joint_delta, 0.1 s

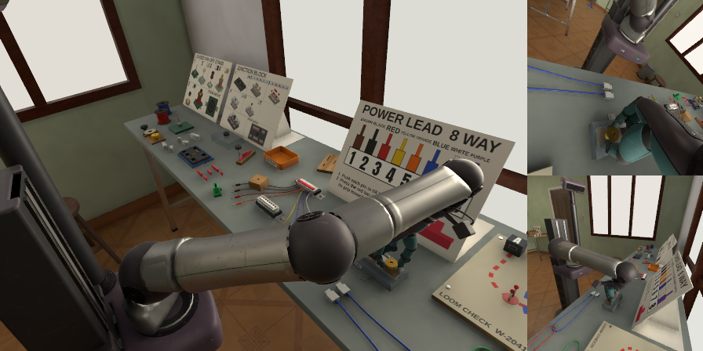R joints 48 70 66 55 -37 113 -141, 528 -185 51, 0 0 -100, -83 56 0, 12, tips 16 28 124, 15 66 126, 7 45 63, -10 43 56, -22 42 51. Torso joints 542. Base. Camera 70 -522 650, 38 75 -53, 85 -52 -12

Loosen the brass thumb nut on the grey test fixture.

R561488513534583411685505t500496500i500504500m500500500r500499500l501500500 B500500500
